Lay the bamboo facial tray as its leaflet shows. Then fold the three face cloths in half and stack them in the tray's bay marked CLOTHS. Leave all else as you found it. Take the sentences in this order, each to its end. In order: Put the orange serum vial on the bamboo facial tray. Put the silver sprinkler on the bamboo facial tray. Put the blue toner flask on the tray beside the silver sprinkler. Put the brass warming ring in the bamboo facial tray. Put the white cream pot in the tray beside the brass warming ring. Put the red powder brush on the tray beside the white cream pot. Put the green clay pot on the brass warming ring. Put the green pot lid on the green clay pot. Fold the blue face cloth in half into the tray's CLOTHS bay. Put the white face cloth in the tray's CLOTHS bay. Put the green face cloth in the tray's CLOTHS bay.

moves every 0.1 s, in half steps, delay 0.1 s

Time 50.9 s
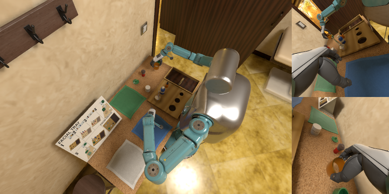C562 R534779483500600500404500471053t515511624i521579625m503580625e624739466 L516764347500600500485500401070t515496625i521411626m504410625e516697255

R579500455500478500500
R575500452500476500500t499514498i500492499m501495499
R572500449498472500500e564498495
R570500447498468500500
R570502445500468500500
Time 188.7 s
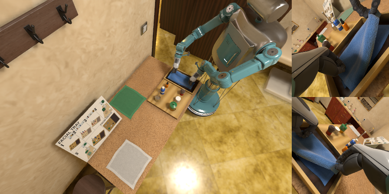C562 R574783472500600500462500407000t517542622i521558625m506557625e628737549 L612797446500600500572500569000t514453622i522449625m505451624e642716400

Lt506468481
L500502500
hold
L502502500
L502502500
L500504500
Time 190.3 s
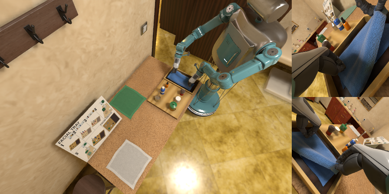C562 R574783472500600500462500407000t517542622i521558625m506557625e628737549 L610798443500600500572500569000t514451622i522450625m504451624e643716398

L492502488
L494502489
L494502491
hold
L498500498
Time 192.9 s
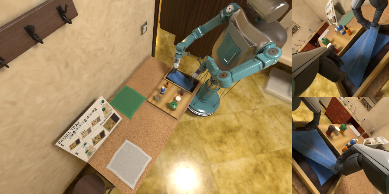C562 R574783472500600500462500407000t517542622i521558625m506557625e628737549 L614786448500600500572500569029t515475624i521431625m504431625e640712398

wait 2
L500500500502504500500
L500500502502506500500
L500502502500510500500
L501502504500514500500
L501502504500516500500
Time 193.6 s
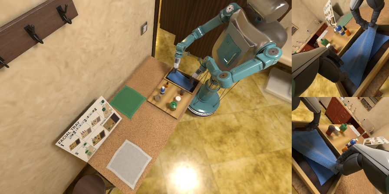C562 R574783472500600500462500407000t517542622i521558625m506557625e628737549 L614786448500600500576500565029t515475624i521431625m504431625e641711397

L501502504500518500500
L501502504500522500500
L501502504500526500500e495486493
L501502506500526500500
L501502506500526500500
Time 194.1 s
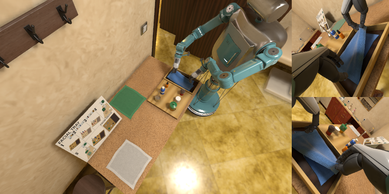C562 R574783472500600500462500407000t517542622i521558625m506557625e628737549 L614787450500600500587500548029t515475624i521431625m504431625e640708395

L503504507500526500500
L503504507500526500500
L501502506500526500500e498484491
L501502506500526500500
L501504506502528500500
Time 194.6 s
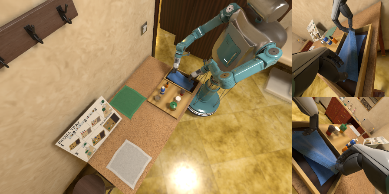C562 R574783472500600500462500407000t517542622i521558625m506557625e628737549 L614788451500600500597500526029t515475624i521431625m504431625e640705393

L503504505502528500500
L503502505500526500500e495484493
L503502507500526500500
L501502506500526500500e505496487
L501502506500526500500e514506480
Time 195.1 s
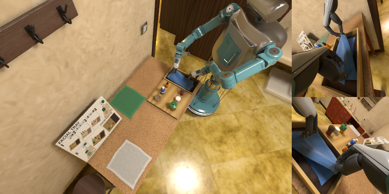C562 R574783472500600500462500407000t517542622i521558625m506557625e628737549 L615789453500600500600500503029t515475624i521431625m504431625e639702391

L501504506500526500500
L501504506500526500500
L501504504500526500500e507498485
L501502506500526500500e512506480
L503504507502526500500
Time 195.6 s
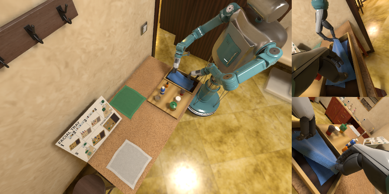C562 R574783472500600500462500407000t517542622i521558625m506557625e628737549 L615789455500600500598500479029t515475624i521431625m504431625e641702387

L501506504502526500500
L501514504500520500500e505506495
L501524504500510500500e513526497
L500532500500504500500e515532499
L500532500e509526504
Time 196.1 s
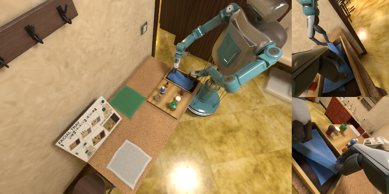C562 R574783472500600500462500407000t517542622i521558625m506557625e628737549 L616793456500600501592500460029t515475624i521431625m504431625e645707384

L500526500e505518507
L500520500
hold
hold
hold
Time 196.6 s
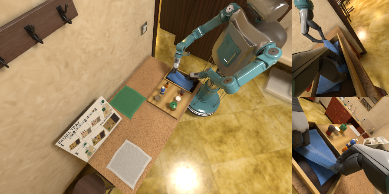C562 R574783472500600500462500407000t517542622i521558625m506557625e628737549 L616799456500600500592501460029t515475624i521431625m504431625e645709385

hold
hold
L500502500
L500504500498498500500
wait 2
L500504500
Lt500501500
hold
Lt500499501
L500506500t500497500i500501500
Lt501484496i500509498m500504499
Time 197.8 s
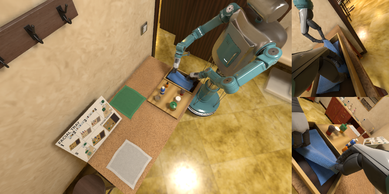C562 R574783472500600500462500407000t517542622i521558625m506557625e628737549 L616799456499600500592500461029t515475625i521431625m504431625e645710386

L498504502t503470489i499518494m500510497
L496504501500500498500t505463483i499524491m500513495
L498504502t504473487m500512496
L498502502i499516494
L495502503i499518493m500505499
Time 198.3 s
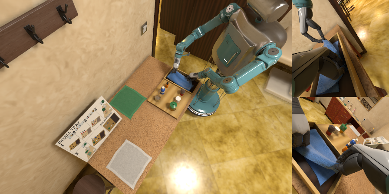C562 R574783472500600500462500407000t517542622i521558625m506557625e628737549 L615800456500600500592500461000t516456619i521441623m504442621e645710386

Lt504478489i499519493m501506499
L496504501t504477488i500521492m501507498
L496504501i500521491m501507498
L496504501t505475487i500522491m500508498
L496504501i500522490m500508497
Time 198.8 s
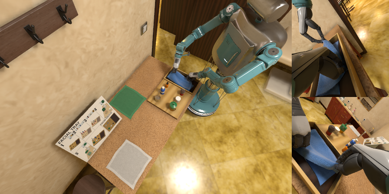C562 R574783472500600500462500407000t517542622i521558625m506557625e628737549 L614799457500600500592500461000t516456620i520442624m505444622e645710387

Lt504474486i498522490m500508497
Lt503473485i496521490m500509496
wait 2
Lt504472485i497522489
Lm501509496
hold
Lt504472484i497523489
hold
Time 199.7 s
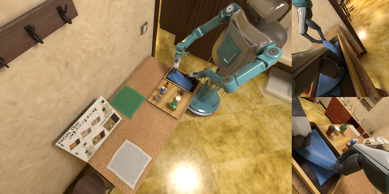C562 R574783472500600500462500407000t517542622i521558625m506557625e628737549 L613799457500600500592500460000t516456621i523444625m505445623e644710387

L498502498
R500498500 L499498496t504471484m500510496
R500496500500500498500 L497492493i496523489
R498496500 L496486491m500510495
R498496500 L496478489t504470483i496524488m501510495
R500496500 L495472487m501510495
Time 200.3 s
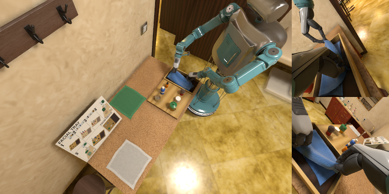C562 R574782472500600500462500407000t517542622i521558625m506557625e628736548 L613796455500600500592500461000t516456622i523444625m504446624e644707385

R500494500 L493466484
R500492500 L494464480i497525488
R500492502 L494462480m501510495e498462479
R498492502 L494462480e498460481
R498488500 L495460483t505469483i498526487m501510495e500460482
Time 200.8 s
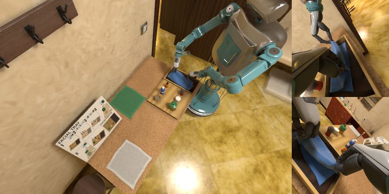C562 R574780472500600500462500407000t517542622i521558625m506557625e627736549 L611787450500600500592500460000t515455622i521444626m504447624e644699380

R500484500 L497456485
R500478500 L498454489t505469482
R502472500 L497452493i498527486m501511494
R502468498 L498450498
R500466500 L500450498
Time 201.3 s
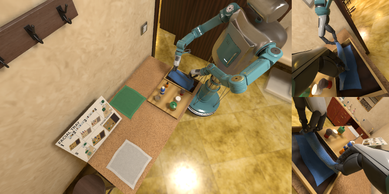C562 R574774472500600500462500407000t517542622i521558625m506557625e626735550 L610774448500600500592500460000t514455622i521443626m502447624e645689375

R500466500 L501450496e499456494
R502468498 L501450496
R502464498 L500452498
R502460498 L500452498
R502456498 L501452496
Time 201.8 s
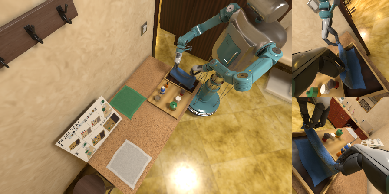C562 R574765472500600500462500407000t517542622i521558625m506557625e624733550 L611762447500600500592500461000t514455622i521443626m502447624e645680374

R502456498 L502454498
R502454498 L502456498e504458499
R502454498 L502456498
R500454498 L502454498
R502454498 L502454498
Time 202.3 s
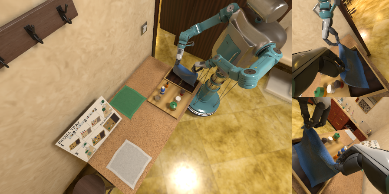C562 R575752471500600500462500407000t517542622i521558625m506557625e619729549 L611748446500600500592500461000t514455622i521443626m502447624e648668372

R502456498 L502454498
R502456498 L502456498
R502458498 L502458500
R502462498 L502462500
R500468498 L500468498e510472500
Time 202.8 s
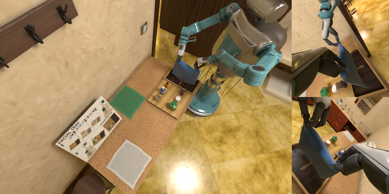C562 R575742471500600500462500407000t517542622i521558625m506557625e616726548 L612738446500600500592500460000t514455622i521443626m502447624e651661371

R500474498 L500476498e508474502
R500480498 L502482500
R502486500 L502486500
R500492500 L500492498
hold
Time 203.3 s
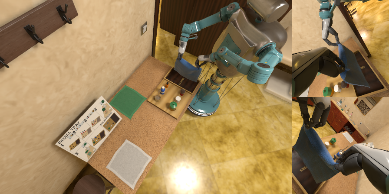C562 R576736471500600500462500407000t517542622i521558625m506557625e614722547 L612732446500600500592500461000t514455622i521443626m502447624e653656371

hold
hold
hold
hold
hold
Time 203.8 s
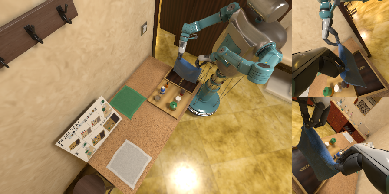C562 R576736471501600500462500407000t517542622i521558625m506557625e614722547 L612732446500600500592500460000t514455622i521443626m502447624e653656370

hold
hold
hold
hold
hold
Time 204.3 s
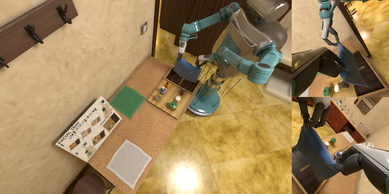C562 R576736471501600500462500407000t517542622i521558625m506557625e614722547 L612732446500600500592500460000t514455622i521443626m502447624e653656371

hold
hold
hold
hold
hold
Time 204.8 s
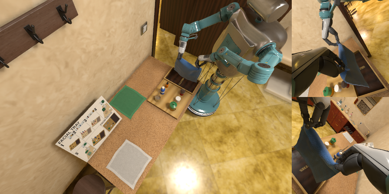C562 R576736471501600500462500407000t517542622i521558625m506557625e614722547 L612732446500600500592500460000t514455622i521443626m502447624e653656371

hold
hold
hold
hold
hold
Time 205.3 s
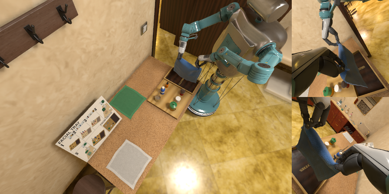C562 R576736471501600500462500407000t517542622i521558625m506557625e614722547 L612732446500600500592500460000t514455622i521443626m502447624e653656371

hold
hold
hold
hold
hold
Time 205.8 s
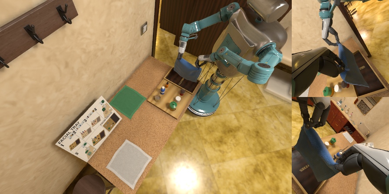C562 R576736471501600500462500407000t517542622i521558625m506557625e614722547 L612732446500600500592500460000t514455622i521443626m502447624e653656371

hold
hold
hold
hold
hold
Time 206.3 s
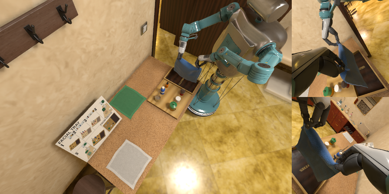C562 R576736471501600500462500407000t517542622i521558625m506557625e614722547 L612732446500600500592500460000t514455622i521443626m502447624e653656371

hold
hold
hold
hold
hold
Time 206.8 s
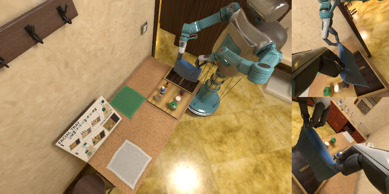C562 R576736471501600500462500407000t517542622i521558625m506557625e614722547 L612732446500600500592500460000t514455622i521443626m502447624e653656371

hold
R502496500 L500494500e501510494
R502484500e502482502 L500482502e503526484
R500468500e502464502 L500468500e506528481
R500454500500500502500e500450502 L500456500e509518484
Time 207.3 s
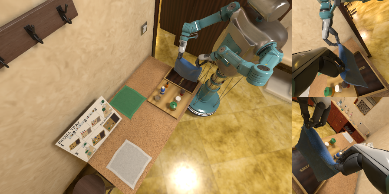C562 R576732471501600500462500407000t517542622i521558625m506557625e614718547 L612728446500600500592500460000t514455622i521443626m502447624e654659368

R500446500e498446502 L500446500e509510486
R500450500e500450500 L500452500e508502491
R500460500e502454500 L500460500e507496495
R500462500e502456500 L500460500e507494497
R500462500e502456500 L500460500e507494497
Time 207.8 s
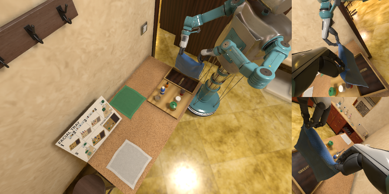C562 R576719471500600500462500407000t517542622i521558625m506557625e615705548 L612715446500600500592500460000t514455622i521443626m502447624e656659366

R500460500e502456498 L500462500e506492499
R500460500e502456500 L500462500e506494499
R500462500e502458500 L500462500e506500501
R500468500e504460501 L500468500e506506501
R500480500e506468501 L498480500e507516504
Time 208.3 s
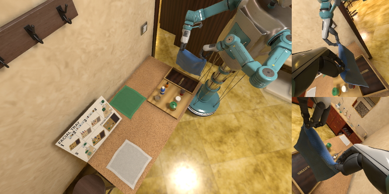C562 R576710471500600500462500407000t517542622i521558625m506557625e615696548 L612706446500600500592500460000t514455622i521443626m502447624e657658366

Le506522501
hold
hold
hold
R500498500
hold
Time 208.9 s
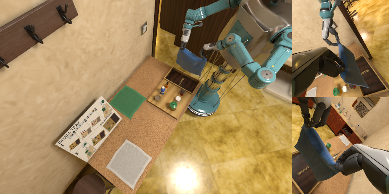C562 R576708471500600500462500407000t517542622i521558625m506557625e616692548 L612704446500600500592500460000t514455622i521443626m502447624e658662366

hold
R500500502500502498500 L498500498500504500500
R502500502502506498500 L497500495500506500500
R503500505502508500500 L495498493502508500500
R503500505500510500500 L493498493502512500500
R505500507500514500500 L492500490500516500500
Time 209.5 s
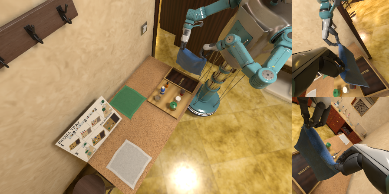C562 R576708471500600501458501409000t517542622i521558625m506557625e616692549 L611704445500600501590500456000t514455622i521443626m502447624e660661365

R505500507500518500500 L488500487500518500500t506469482
R506500509500522500500 L485500485500520502500
R508500510500524500500 L483498482500522502500
R510498510500524500500 L483498484500524500500
R511500508500524500500 L482500486500524500500
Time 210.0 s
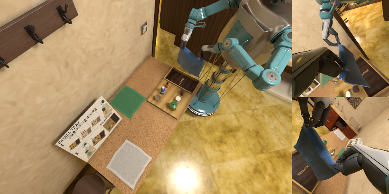C562 R578708474500600500442500419001t516542622i521558625m506557625e618695551 L608704441499600500580501440000t514455622i521443626m502447624e662660362

R511500508500524500500 L480500486500524500500
R511500506502524500500 L480500486500524500500
R511500506502524500500 L480498486500524500500
R511500506500524500500 L480500488500524500500
R511500504500524500500 L480500488500524500500
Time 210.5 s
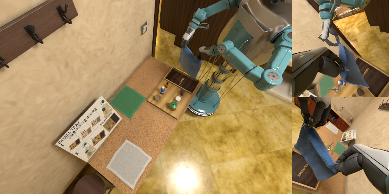C562 R581708476500600500425500434001t516542622i521557625m506557625e620697550 L602704437500600500565501424000t514455622i521444626m502447624e662660362

R511500504500524500500 L480500490500524500500
R511500504500522500500 L482500490498522500500
R512500502500518500500 L483500492498520500500
R510500502500516500500 L485500493500516500500
R506500501502512500500 L489500496500512502500
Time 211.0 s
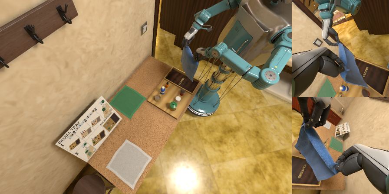C562 R584708477500600500414500449001t515542622i521557625m506557626e621698549 L598704435500600500549500413000t514455622i521444626m502447624e660661365

R506500501502508500500 L493500496500510502500
R504498501500506500500 L495500497500508500500
R502500500
R500500500500502500500
hold
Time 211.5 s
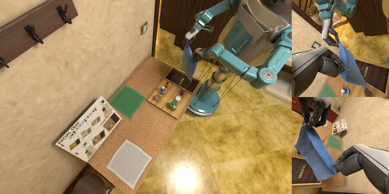C562 R585708477500600500410500456001t515542622i521557625m506557626e621699547 L596704434500600500542500409000t514455622i521444626m502447624e658661366

hold
hold
B499503496
B497509487
L500500498 B495517475
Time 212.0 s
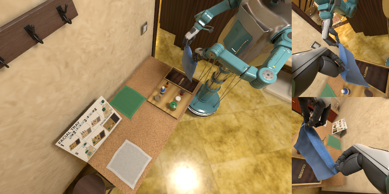C562 R585708478500600500410500457001t515542622i521557625m506557626e623699547 L596704435500600500540500408000t514455622i521444626m502447624e657661365

B493524463
B492531453
B491538444
B489543436
B488547431
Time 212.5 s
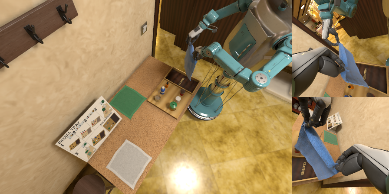C562 R595708482500600500403500475001t514541622i521557625m506558626e645699543 L597704438500600500522500402000t514454622i521444626m502447624e644661358

Ri498475488 B488549427
B488551424
B488551424
Rt506533482 B489550426
Rm499485492 B489547430
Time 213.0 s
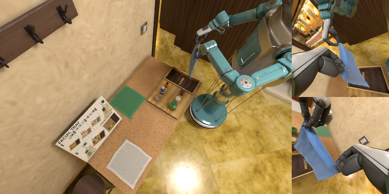C562 R609708485500600500400500501001t514541623i521556625m506558626e671699533 L599704442500600500496500400000t514454622i521444626m502447624e627661354

B490543435
B491538442
B491533451
B493526461
B495519472
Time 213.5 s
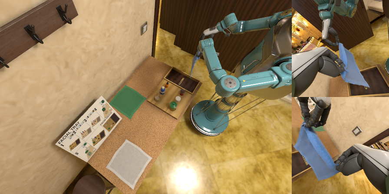C562 R622708485500600500403500525000t512541623i521555625m504558626e695699515 L602704446500600500473500404000t514454622i521444626m502447624e606661353

B497511484
hold
B500504499
B500510499
B501518499
